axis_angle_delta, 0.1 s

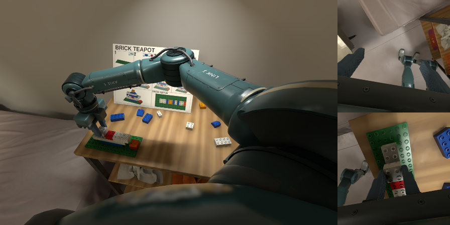R 533 -62 83, -1 0 -100, 62 -78 -1, 31. L 452 363 297, 0 0 -100, 0 -100 0, 110. Base. Head -39 46. Camera 92 -51 545, 54 -44 -72, -63 -78 0

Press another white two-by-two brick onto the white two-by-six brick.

right position: -0.1 0.0 -0.9; gripper: 0.0
head: 0.1 0.0
